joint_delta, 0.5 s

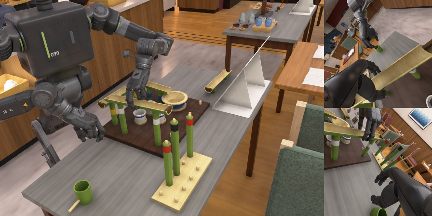R joints 49 50 -57 118 61 -64 10, 419 -127 180, 0 0 -100, 65 76 0, 37, tips 15 21 125, 24 72 126, 6 73 125, -10 41 66, -22 39 59. L joints 47 46 -48 119 72 -72 -18, 398 114 207, 9 3 -100, -27 96 0, 49, tips 15 -14 125, 24 -78 125, 6 -78 126, -10 -43 56, -22 -42 51. Torso joints 326. Base. Camera 1198 -459 801, -63 55 -54, 69 72 -6

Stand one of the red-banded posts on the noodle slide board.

Rt500500500i500500500m500500500r500500500l500500500 L515499506503511487507509t500504500i500493500m500493499r500503508l501502505 B500500500
